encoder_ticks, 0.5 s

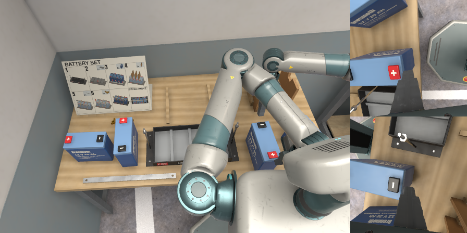R joints 96 15 -96 98 -72 90 -22, 515 -5 197, -22 -5 -97, 95 23 -23, 0. L joints 98 -8 -90 137 89 -96 70, 291 -57 199, 22 6 -97, -94 -24 -23, 0. Torso joints 677. Base. Camera -101 238 1072, 54 12 -84, 13 -99 -6
3146,2218,958,3161,1224,3070,1798,0,3158,1954,1020,3612,3066,952,2841,0,677,0,0,2048

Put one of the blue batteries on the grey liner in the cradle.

3146,2218,958,3162,1224,3069,1799,0,3152,1952,1016,3611,3059,956,2834,0,677,0,0,2048
